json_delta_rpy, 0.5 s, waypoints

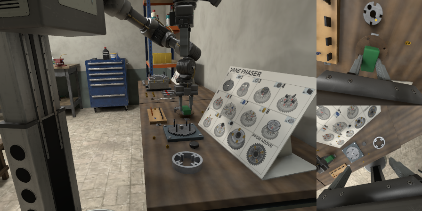R 456 9 339, 0 0 -100, 0 -100 0, 110. L 439 359 53, -1 0 -100, 96 29 0, 38. Base. Camera 493 -628 352, -19 94 -27, 98 19 -3

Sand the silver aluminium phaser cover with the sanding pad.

{"right": {"position": {"x": 1.4, "y": 0.8, "z": -0.4}, "rotation": {"roll": 0.0, "pitch": 0.1, "yaw": 0.0}}, "left": {"position": {"x": 9.5, "y": 7.0, "z": -3.3}, "rotation": {"roll": 0.0, "pitch": -0.1, "yaw": -0.3}, "grip": 0.26}, "base": {"forward": 0.2, "left": 0.0, "turn_left": -0.1}}
